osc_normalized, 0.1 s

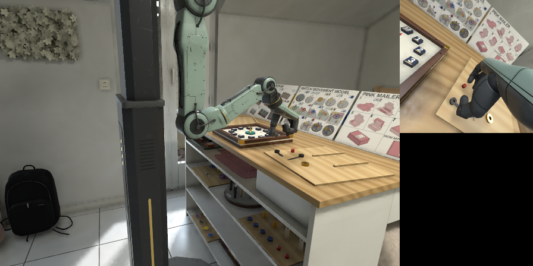R 507 24 81, 0 1 -100, 100 -7 0, 25, tips 22 25 129, 22 87 130, 8 53 90, -14 48 80. Base. Camera -231 -804 371, 37 90 -25, 93 -38 0

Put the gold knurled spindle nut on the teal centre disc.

[-0.012, -0.150, -0.011, -0.002, -0.004, 0.021, 0.56, 0.000, 0.000, 0.000, 0.000, 0.000, 0.000, 0.000, 0.000, 0.000, 0.000, 0.000, 0.000, 0.000, 0.000, 0.000]
